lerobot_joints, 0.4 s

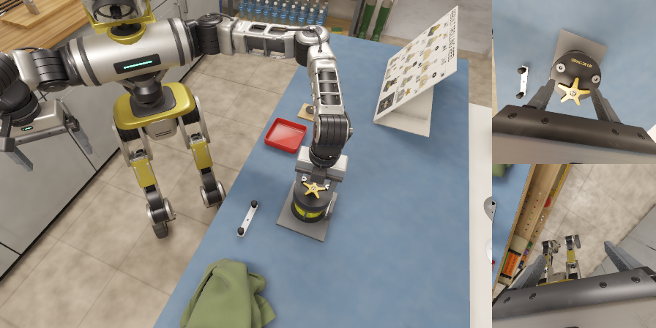R joints 138 53 -109 115 -56 97 -120, 344 -211 309, 0 0 -100, 0 -100 0, 110. L joints 99 49 -101 75 97 -87 165, 527 332 138, 0 0 -100, 64 77 0, 70. Torso joints 378. Base. Camera 862 25 793, -57 21 -79, 36 93 -2
{"right_j1.pos": 137.8, "right_j2.pos": 52.9, "right_j3.pos": -108.7, "right_j4.pos": 115.1, "right_j5.pos": -56.3, "right_j6.pos": 97.0, "right_j7.pos": -120.4, "right_grip.pos": 100, "left_j1.pos": 98.8, "left_j2.pos": 49.3, "left_j3.pos": -101.3, "left_j4.pos": 74.9, "left_j5.pos": 96.8, "left_j6.pos": -86.9, "left_j7.pos": 165.2, "left_grip.pos": 64, "t1.pos": 377.8, "forward.pos": 0.0, "left.pos": 0.0, "turn_left.pos": 0.0}

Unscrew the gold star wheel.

{"right_j1.pos": 137.8, "right_j2.pos": 52.9, "right_j3.pos": -108.7, "right_j4.pos": 115.1, "right_j5.pos": -56.3, "right_j6.pos": 97.0, "right_j7.pos": -120.4, "right_grip.pos": 100, "left_j1.pos": 97.1, "left_j2.pos": 49.1, "left_j3.pos": -98.6, "left_j4.pos": 74.1, "left_j5.pos": 95.0, "left_j6.pos": -88.0, "left_j7.pos": 129.7, "left_grip.pos": 64, "t1.pos": 377.8, "forward.pos": 0.1, "left.pos": -0.1, "turn_left.pos": 0.0}
